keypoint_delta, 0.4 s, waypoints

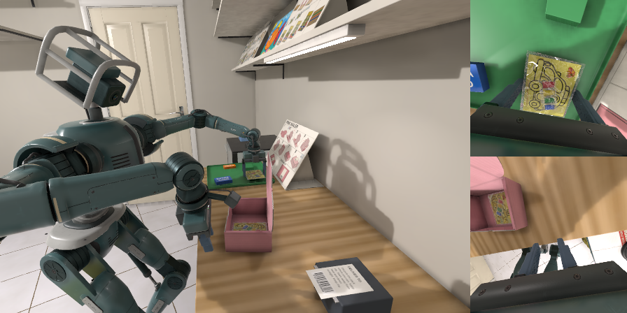R -81 358 481, 12 95 28, 5 27 -96, 35. L 80 469 1166, -1 100 0, 99 1 12, 95. Base. Camera 500, -1 30 95, 100 5 0

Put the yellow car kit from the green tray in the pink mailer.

L496448484497499490504500509
